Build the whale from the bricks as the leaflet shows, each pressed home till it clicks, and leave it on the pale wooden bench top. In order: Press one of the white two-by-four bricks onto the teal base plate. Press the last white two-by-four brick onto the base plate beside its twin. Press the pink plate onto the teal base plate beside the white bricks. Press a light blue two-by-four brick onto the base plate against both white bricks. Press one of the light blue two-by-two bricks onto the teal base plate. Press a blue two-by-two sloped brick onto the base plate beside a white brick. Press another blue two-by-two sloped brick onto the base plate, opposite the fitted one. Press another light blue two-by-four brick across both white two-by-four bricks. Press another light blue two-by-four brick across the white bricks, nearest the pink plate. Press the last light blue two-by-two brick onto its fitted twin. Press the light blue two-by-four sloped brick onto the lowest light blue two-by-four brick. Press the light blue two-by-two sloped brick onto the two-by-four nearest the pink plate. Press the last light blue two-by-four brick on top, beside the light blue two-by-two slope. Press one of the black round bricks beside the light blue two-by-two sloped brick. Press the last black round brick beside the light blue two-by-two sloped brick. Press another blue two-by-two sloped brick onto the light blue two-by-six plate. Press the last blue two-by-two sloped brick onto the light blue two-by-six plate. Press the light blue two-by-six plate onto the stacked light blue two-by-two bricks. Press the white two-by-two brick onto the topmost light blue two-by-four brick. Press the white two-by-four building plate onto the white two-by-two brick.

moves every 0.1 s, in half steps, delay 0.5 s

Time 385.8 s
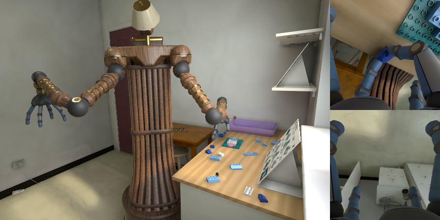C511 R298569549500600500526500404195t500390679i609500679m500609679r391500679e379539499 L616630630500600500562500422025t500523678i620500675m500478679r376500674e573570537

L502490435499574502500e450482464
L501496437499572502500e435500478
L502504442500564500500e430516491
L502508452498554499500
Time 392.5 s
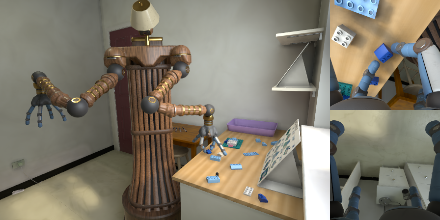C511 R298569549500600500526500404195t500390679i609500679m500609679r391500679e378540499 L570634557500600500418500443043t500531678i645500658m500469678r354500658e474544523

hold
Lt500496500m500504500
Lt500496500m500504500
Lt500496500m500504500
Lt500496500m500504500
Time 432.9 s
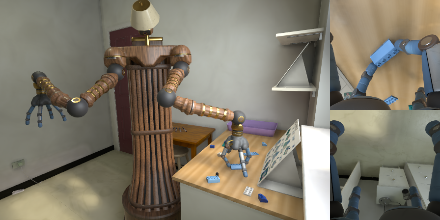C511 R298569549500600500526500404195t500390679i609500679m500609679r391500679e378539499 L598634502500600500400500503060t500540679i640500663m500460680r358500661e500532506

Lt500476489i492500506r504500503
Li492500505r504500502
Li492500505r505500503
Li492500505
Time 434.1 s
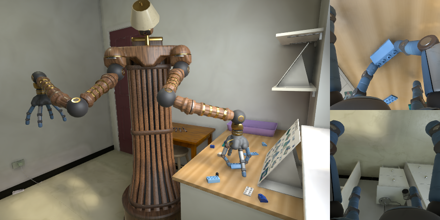C511 R298569548500600500526500404195t500390679i609500679m500609679r391500679e378539499 L598632502500600500400500502057t500539678i621500675m500462678r376500674e499531506

L530482585502436501500e546480484
L531486591502432501500e553480484
L529488590500432500500r503500501e559480486
L531488591500432500500
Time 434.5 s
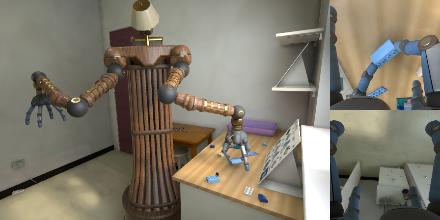C511 R298569549500600500526500404195t500390679i609500679m500609679r391500679e378540499 L602626513500600500404500472057t500539678i621500675m500462678r375500673e502526503

L530488593502432501500
L529488590502432501500r504500501
L529490590500432500500
L531492591500432500500r504500502e587482499
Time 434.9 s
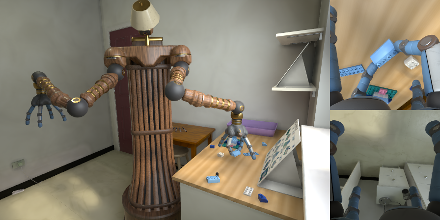C511 R298569549500600500526500404195t500390679i609500679m500609679r391500679e378539499 L608623532500600500431500428057t500539678i621500675m500462678r379500675e514521499

L531494591502432501500e592482502
L529494590502432501500e592488509
L531494591501432498500e593488515
L531496591501432498500
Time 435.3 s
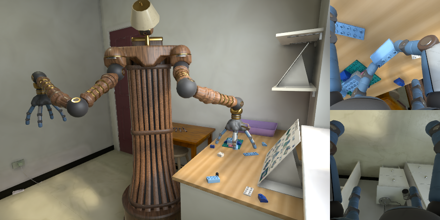C511 R298569549500600500526500404195t500390679i609500679m500609679r391500679e378539499 L614621550500600500471500404057t500539678i621500675m500462678r383500676e531518498

L529498590500432500500
L527498589502434501500
L527500586502436501500
L525504575500444500500
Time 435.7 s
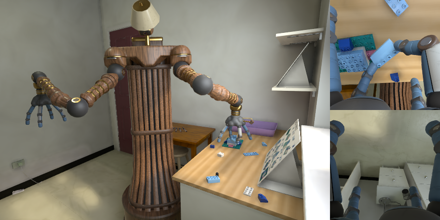C511 R298569549500600500526500404195t500390679i609500679m500609679r391500679e378539499 L621619569500600500524500403057t500539678i621500675m500462678r385500677e553515500

L520506561501456498500e564494534
L512506541501470498500
L507504525501482498500
L502502511502492501500
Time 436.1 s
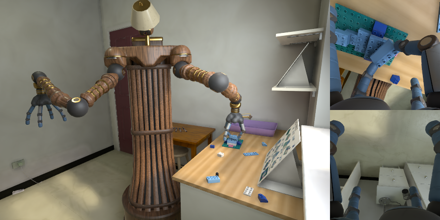C511 R298569549500600500526500404195t500390679i609500679m500609679r391500679e378539499 L627619589499600500569500427057t500539678i621500675m500462678r385500677e576513507

L499500504502498501500
hold
hold
hold
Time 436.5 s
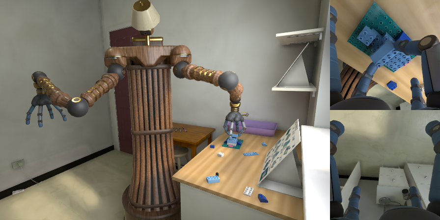C511 R298569549500600500526500404195t500390679i609500679m500609679r391500679e378540499 L630621598500600500585500447057t500539678i621500675m500462678r385500677e587513513

hold
L499500502
hold
hold
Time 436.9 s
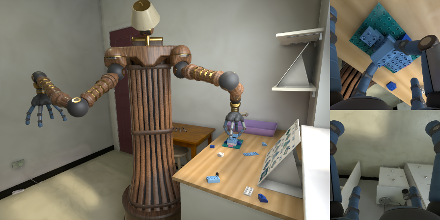C511 R298569549500600500526500404195t500390679i609500679m500609679r391500679e378540499 L630621599500600500586500448057t500539678i621500675m500462678r385500677e587513513

L497504500498500499500
L496510502
L497518500
L498524499
L498520499
L500514500
L500508500
L499506502
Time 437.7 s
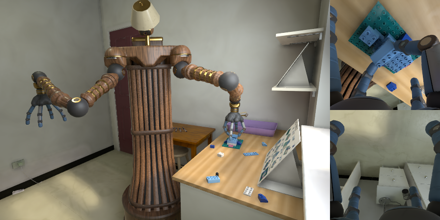C511 R298569549500600500526500404195t500390679i609500679m500609679r391500679e378540499 L630623599500600500585500448057t500539678i621500675m500462678r385500677e587514513

L500508503
L500512503
L500514503
L500518503
